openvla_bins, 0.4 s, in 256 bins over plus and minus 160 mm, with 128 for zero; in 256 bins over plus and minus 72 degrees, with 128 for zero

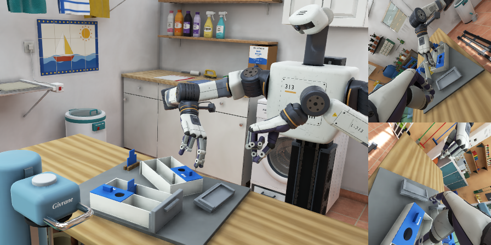R 19 114 1146, -28 95 11, 48 24 -84, 96, tips 15 -12 123, 23 106 124, 6 104 126, -10 41 66, -21 39 59. L 203 100 993, -24 96 16, 87 29 -41, 0, tips 11 -42 122, 19 -51 125, 6 -43 68, -10 -41 60, -22 -40 54. Base. Camera 541, 4 -96 -27

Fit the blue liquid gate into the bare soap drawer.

114 123 140 127 125 127 201 128 142 130 128 116 129 128 119 128 128 128 128 128 128 128 128 128 128 128 128 128 1 128 128 128 128 128 128 128 128 128 128 128 128 128 128 128 128 128 128
